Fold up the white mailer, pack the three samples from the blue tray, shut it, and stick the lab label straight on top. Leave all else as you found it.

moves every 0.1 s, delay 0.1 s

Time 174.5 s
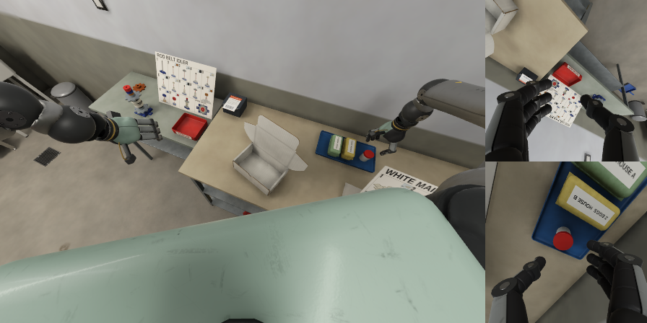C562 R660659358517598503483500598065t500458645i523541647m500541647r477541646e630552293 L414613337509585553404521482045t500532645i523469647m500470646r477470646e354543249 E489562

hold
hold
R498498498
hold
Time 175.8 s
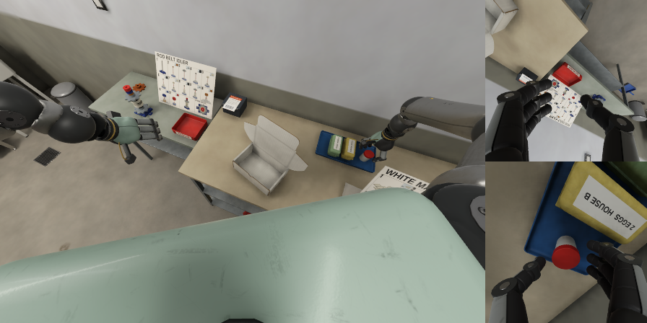C562 R662676356517598502483501598065t500458645i523541647m500541647r477541646e626560299 L414613337509585553404521482045t500532645i523469647m500470646r477470646e354543248 E489562

R499501498
hold
hold
hold
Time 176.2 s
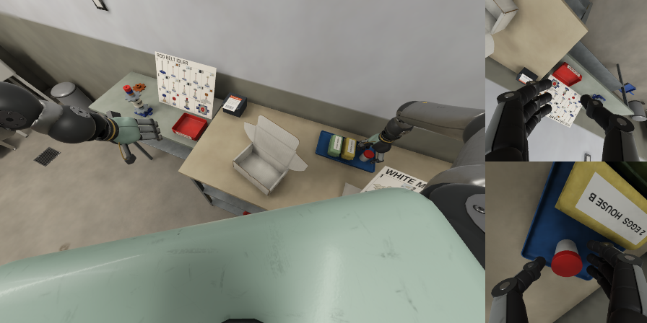C562 R661678356517598503482501598065t500458645i523541647m500541647r477541646e625562299 L414613337509585553404521482045t500532645i523469647m500470646r477470646e354543249 E489562

hold
Rt500504500i500497500m500496500r500496500
Rt500507500i500493500m500493500r500493500
Rt500510500i500490500m500490500r500490500
Rt500512500i500489500m500489500r500489500
Rt500512500i500488500m500488500r500488500
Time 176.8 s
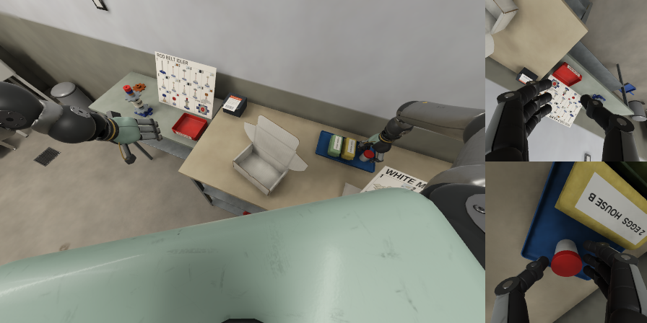C562 R661678356517598503482501598051t500465645i523533647m500533647r477533646e625561299 L414613337509585553404521482045t500532645i523469647m500470646r477470646e354543249 E489562

Rt500512500i500488500m500488500r500488500
Rt500502499i500500499m500499499r500501500
Rt500504498i500502499m500497498r500503499
Rt500507497i500502499m500495498r500501499
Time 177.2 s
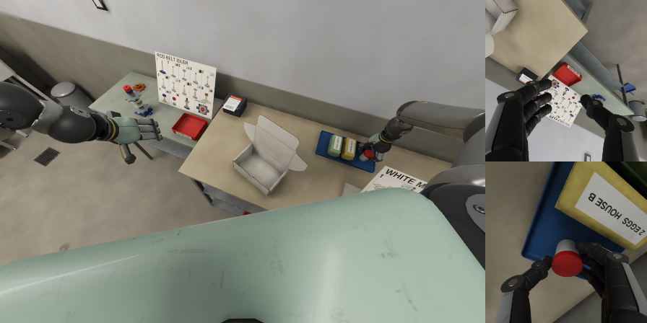C562 R661678356517598503482501598042t500471645i523525646m500530647r477526646e625561299 L414613337509585553404521482045t500532645i523469647m500470646r477470646e354543249 E489562

hold
R500489499t500508498i500496499m500491498r500496499
R500470499r500497500
R495459498500497500500i500497500r500497500e512475486
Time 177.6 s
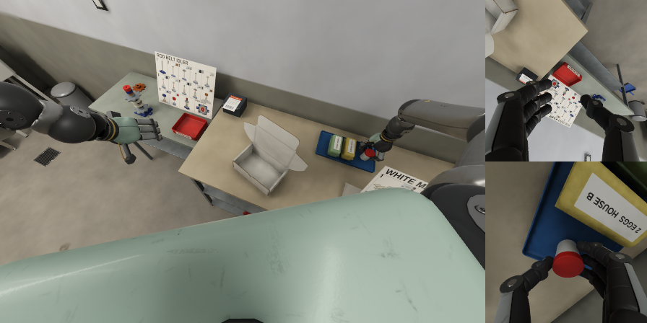C562 R662675356517598503483501598040t500473644i523524645m500530647r477525646e625561299 L414613337509585553404521482045t500532645i523469647m500470646r477470646e354543248 E489562

R486459497500493501500t500508499m500490498
R473466495499489501500
R461472494498484501500i500499500m500489498r500497499
R452476494497480501500
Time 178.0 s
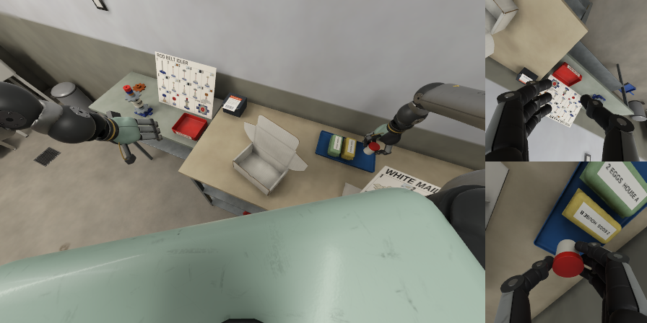C562 R650658355515599504466501594040t500473645i523522646m500530647r477525646e633550289 L414613337509585553404521482045t500532645i523469647m500470646r477470646e354543249 E489562

R449479494497478501500
R450480495498478502500
R449480497498478502500
R449481499498478502500
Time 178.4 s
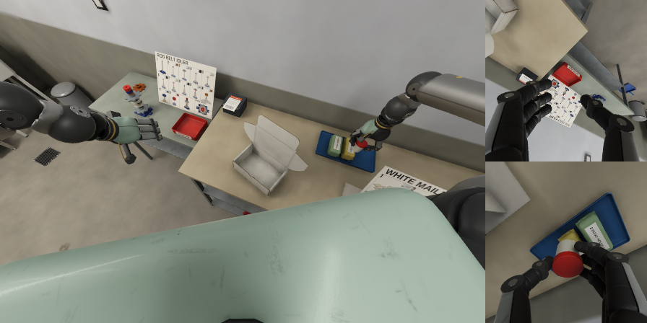C562 R628650354512599505437503578039t500472645i523522646m500529647r477524646e635548285 L414613337509585553404521482045t500532645i523469647m500470646r477470646e354543249 E489562

R449483502499477502500
R448484505499475501500e493494517
R448484508499475501500e489492521
R448485509499475502500e488491523
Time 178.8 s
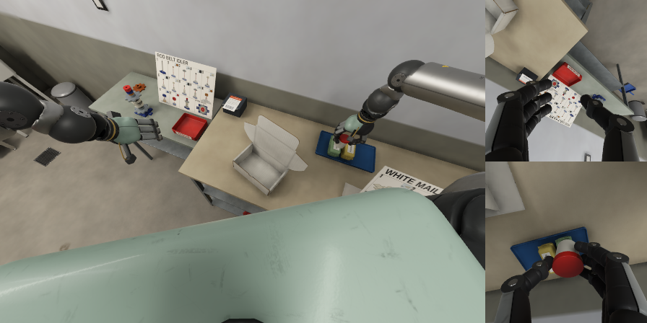C562 R609644356508599507416503554039t500472645i523522646m500529647r477524646e633547289 L414613337509585553404521482045t500532645i523469647m500470646r477470646e354543249 E489562

R448485509499475501500
R460488507500481501500
R480494503500491501500
hold
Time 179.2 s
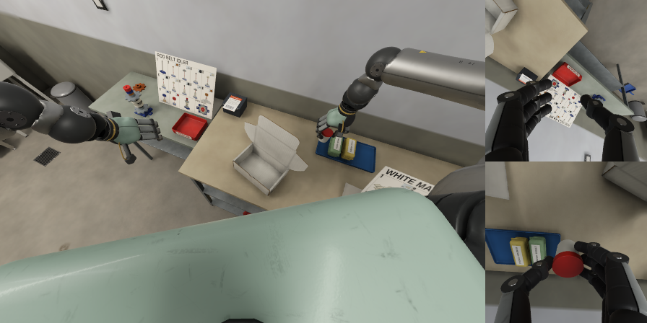C562 R590639360504600508403502525039t500472645i523522646m500529647r477524646e628544298 L414613337509585553404521482045t500532645i523469647m500470646r477470646e355543248 E489562

hold
hold
hold
hold
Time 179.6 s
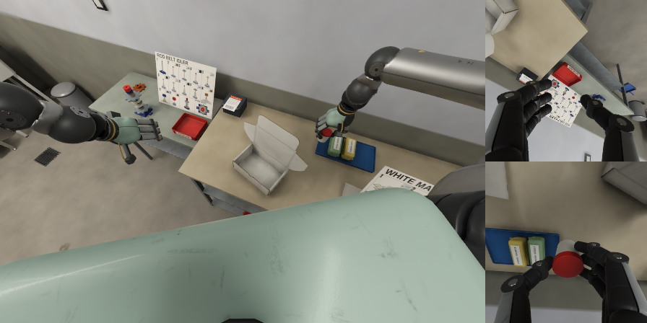C562 R590639360504600508403501525039t500472645i523522646m500529647r477524646e627544298 L414613337509585553404521482045t500532645i523469647m500470646r477470646e354543249 E489562

B493501501
B481504502
R500497496 B466506503
B455508503
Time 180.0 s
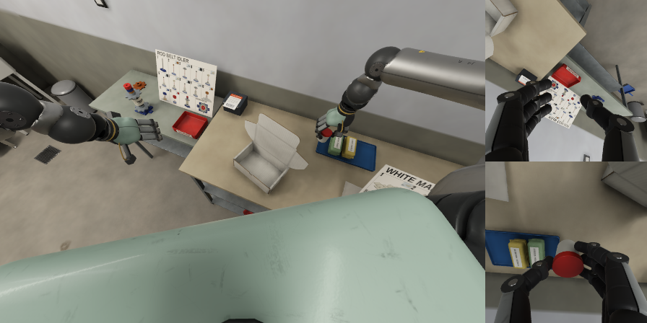C563 R590639358504600507403502525039t500472645i523522646m500529647r477524646e628544294 L414613335509585552404521481045t500532645i523469647m500470646r477470646e355543245 E489562

B446510504
R500497495501500500500 B442511505
B438511506
B441510505
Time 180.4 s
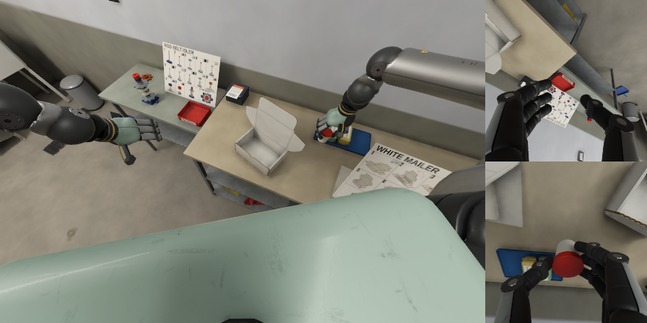C562 R590638360504600509403501525039t500472645i523522646m500529647r477524646e628544301 L414612336509584553404521482045t500532645i523469647m500470646r477470646e354543253 E489562

B448509504
B454509504
B465507504
B478504502
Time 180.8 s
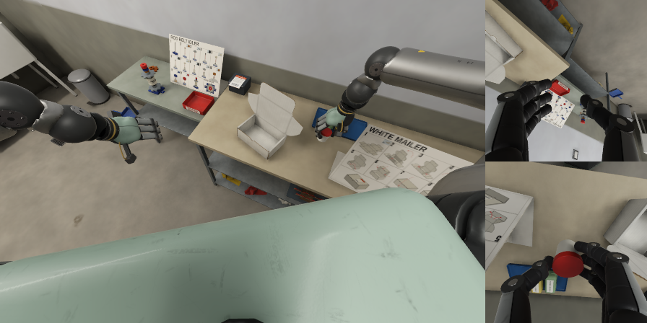C562 R590638361504600509403501525039t500472645i523522646m500529647r477524646e627544302 L414613338509584553404521482045t500532645i523469647m500470646r477470646e355543252 E489562

B491501501
hold
hold
hold
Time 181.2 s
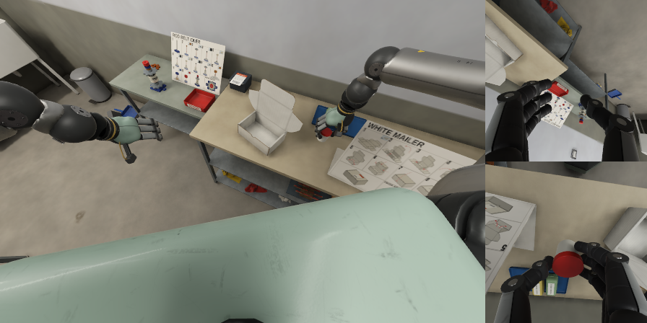C562 R590639361504600509403501525039t500472645i523522646m500529647r477524646e627544299 L414613338509585553404521482045t500532645i523469647m500470646r477470646e355543249 E489562

hold
hold
hold
hold
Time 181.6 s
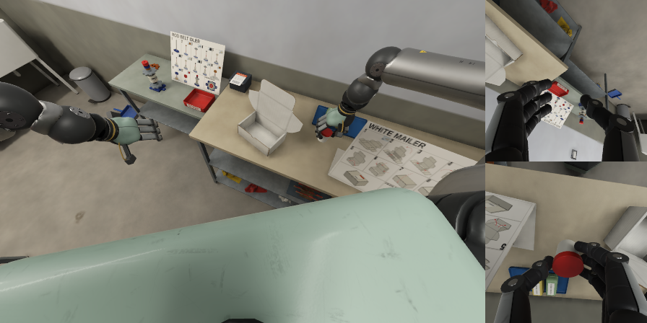C562 R590638360504600509403501525039t500472645i523522646m500529647r477524646e628544298 L414613337509584553404521482045t500532645i523469647m500470646r477470646e355543249 E489562

hold
hold
R479498496502491499500
R458496491504482499500
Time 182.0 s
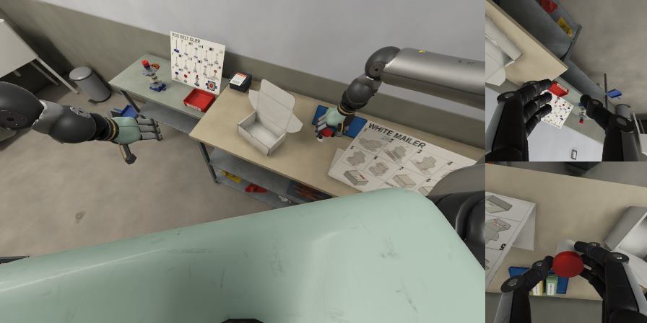C562 R589639360504600509403502523039t500472645i523522646m500529647r477524646e627544298 L414613337509585553404521482045t500532645i523469647m500470646r477470646e355543248 E489562

R450499493504478499500
R451505498503478498500
R452510506503477499500e473499531
R454512513502477500500
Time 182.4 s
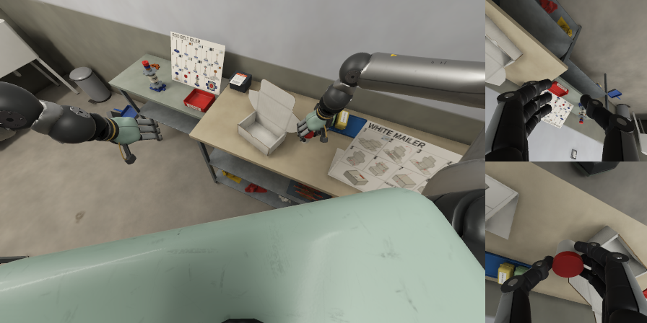C562 R565640360501599516401504486039t500472645i523522646m500529647r477524646e619544309 L414613337509585553404521482045t500532645i523469647m500470646r477470646e355543249 E489562

R457513517500477500500
R458514519500477501500
R463516523500476502500
R469518526500476502500
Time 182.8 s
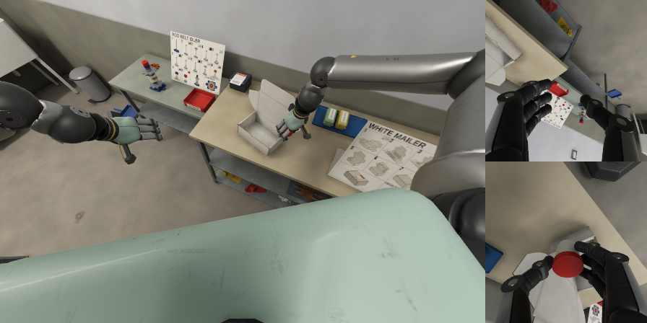C562 R547647369495599515412503452039t500472645i523522646m500529647r477524646e606546321 L414613337509585553404521482045t500532645i523469647m500470646r477470646e355543248 E489562

R475520529500477503500
R480521529500478503500e470507517
R489513518501486502500e480505512
hold
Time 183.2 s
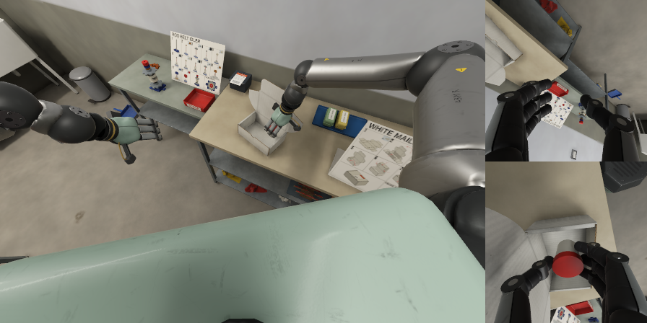C562 R538655380488599512429500429039t500472645i523522646m500529647r477524646e596548327 L414613337509585553404521482045t500532645i523469647m500470646r477470646e355543248 E489562

R501499498
hold
R501499499500500500500
hold
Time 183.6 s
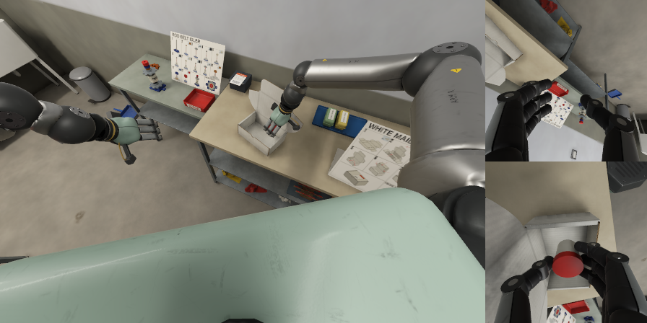C562 R538655381487598512430500428039t500472645i523522646m500529647r477524646e595549327 L414613337509585553404521482045t500532645i523469647m500470646r477470646e355543248 E489562

hold
R501499499
hold
R502498498
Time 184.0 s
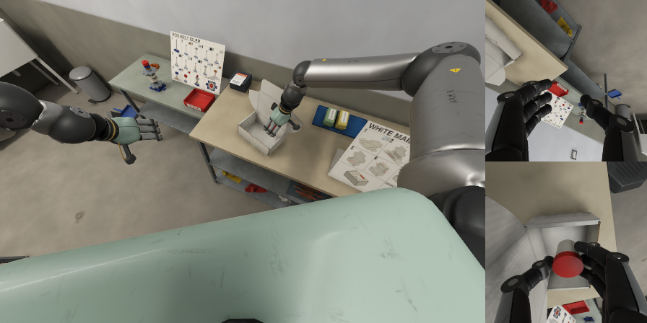C562 R538656381488598512430500428039t500472645i523522646m500529647r477524646e595549327 L414613337509585553404521482045t500532645i523469647m500470646r477470646e355543248 E489562

R503498497
hold
hold
hold
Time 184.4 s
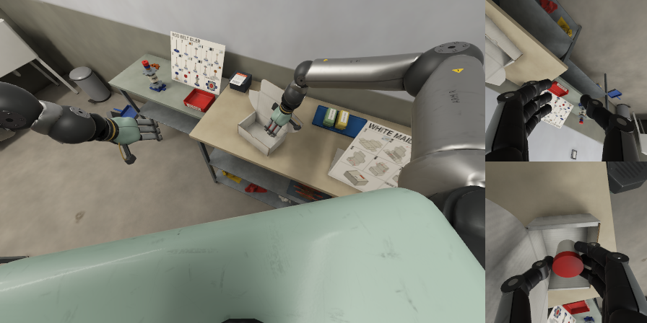C562 R539655380488598512430500428039t500472645i523522646m500529647r477524646e595549327 L414613337509585553404521482045t500532645i523469647m500470646r477470646e355543248 E489562

R501512497
R502524495
R502530496
R502530499
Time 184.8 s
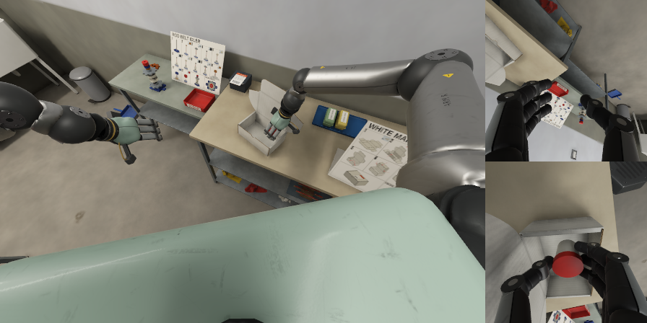C562 R539664379488599512430500428039t500472645i523522646m500529647r477524646e594554327 L414613337509585553404521482045t500532645i523469647m500470646r477470646e355543248 E489562

R501530499
R500527499
R500521498
R500515498
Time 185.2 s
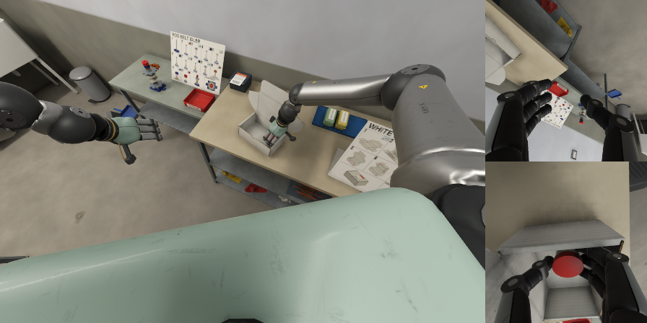C562 R540675379488599512430500428039t500472645i523521646m500529647r477524646e591560328 L414613337509585553404521482045t500532645i523469647m500470646r477470646e355543248 E489562

R500508499
hold
hold
hold
hold
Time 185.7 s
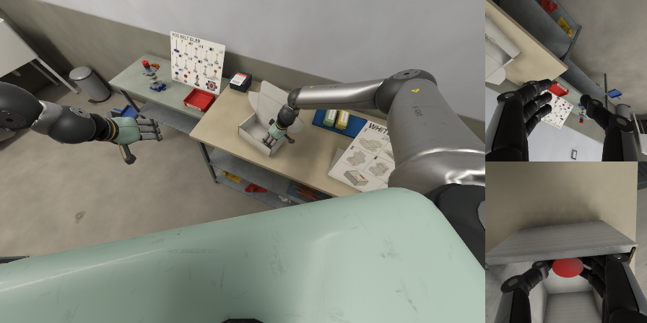C562 R539678379488599512430500428039t500472645i523521646m500529647r477524646e590562328 L414613337509585553404521482045t500532645i523469647m500470646r477470646e355543248 E489562

hold
R500499500
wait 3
Rt500504499m500495499r500498500
Rt500501500m500499500r500499500
Rt500499500i500501500m500501500r500501500
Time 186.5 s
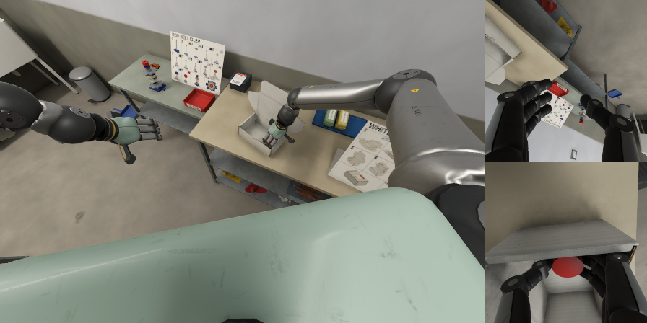C562 R539678380488599512430500428040t500472645i523521646m500530647r477524646e590563328 L414613337509585553404521482045t500532645i523469647m500470646r477470646e355543248 E489562

hold
Rt500499500i500502500m500501500r500501500
Rt500499500i500502500m500501500r500502500
Rt500495500i500506500m500505500r500505500
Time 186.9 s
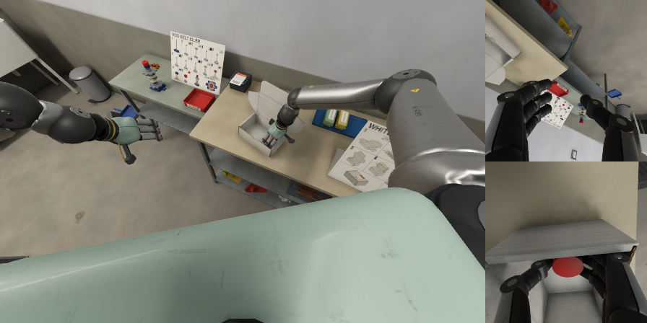C562 R539678380488599512430500428043t500471645i523522646m500531647r477526646e590563328 L414613337509585553404521482045t500532645i523469647m500470646r477470646e355543248 E489562

Rt500491500i500512501m500509500r500509501
Ri500512501r500509501
hold
Rm500501500r500504500
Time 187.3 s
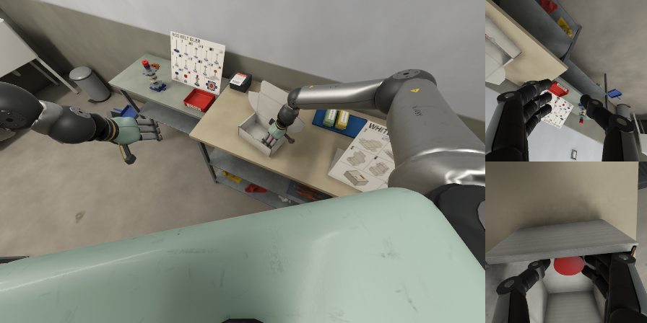C562 R539678380488599512430500428057t500464645i523532646m500538647r477533647e590563328 L414613337509585553404521482045t500532645i523469647m500470646r477470646e355543248 E489562

Ri500502500m500499500
R500489499m500497500e499492502
R500472498
R498459495
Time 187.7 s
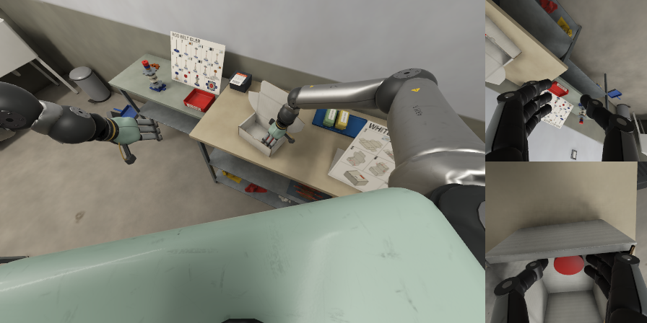C562 R539675380488598512430500428059t500462645i523536647m500538647r477537647e592558328 L414613337509585553404521482045t500532645i523469647m500470646r477470646e355543248 E489562

R493455490
R492463490
R496482494
hold
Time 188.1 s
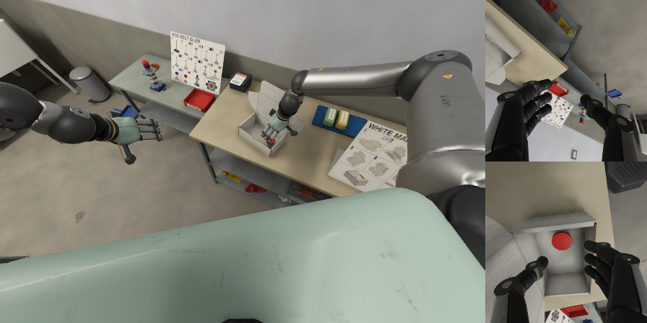C562 R536659377488598513430500428058t500462645i523536647m500537647r477537647e595552327 L414613337509585553404521482045t500532645i523469647m500470646r477470646e355543249 E489562

hold
R501500500
R501499499
R502498496500502500500t500498500i500502500m500501500r500501500
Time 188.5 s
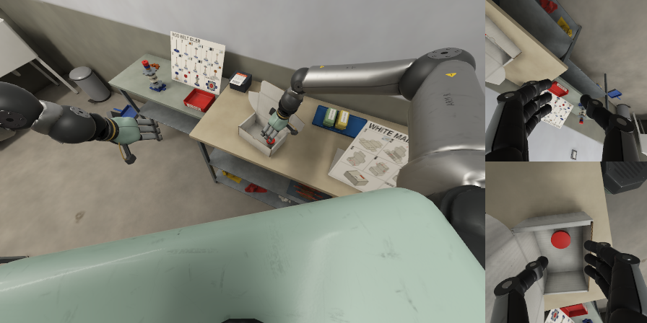C562 R536659377488599512430500428058t500462645i523536647m500537647r477537647e595552327 L414613337509585553404521482045t500532645i523469647m500470646r477470646e355543248 E489562

R510492486498513500500t500495500i500505500m500505500r500505500
R519486476497524501500t500491500i500509500m500508500r500508500e520494489
R524482470496530501500t500489500i500511500m500510500r500511500
R525482469496531501500t500488500i500512500m500511500r500511500
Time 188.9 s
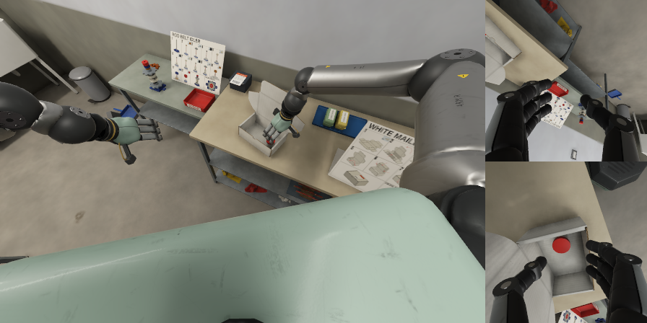C562 R540656371489599512418498442066t500458645i523541647m500541647r477541647e601551324 L415613337509585553404521482045t500532645i523469647m500470646r477470646e355543248 E489562

R525483470496530501500t500488500i500512500m500512500r500512500
R525484472497530501500t500487500i500511500m500512500r500512500
R528484475497530501500t500488500i500511500m500512500r500512500
R533485478497529501500t500488500i500511500m500511500r500511500
